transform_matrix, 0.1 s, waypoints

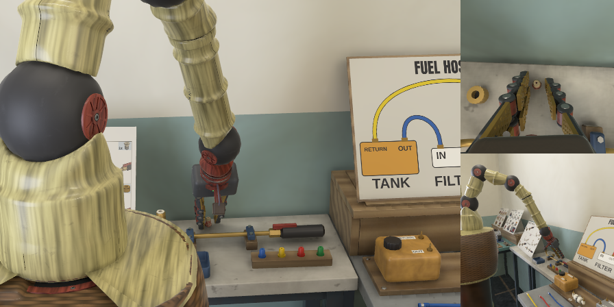R 683 -172 32, 55 9 -83, 16 -99 -1, 25. Camera -774 -200 748, 93 -1 -36, -2 -100 -1
matrix: 0.820 0.157 0.551 0.683 0.127 -0.988 0.093 -0.172 0.559 -0.006 -0.829 0.032; gripper: 0.025

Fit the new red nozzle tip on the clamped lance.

matrix: 0.819 0.161 0.550 0.682 0.134 -0.987 0.090 -0.173 0.557 -0.001 -0.830 0.045
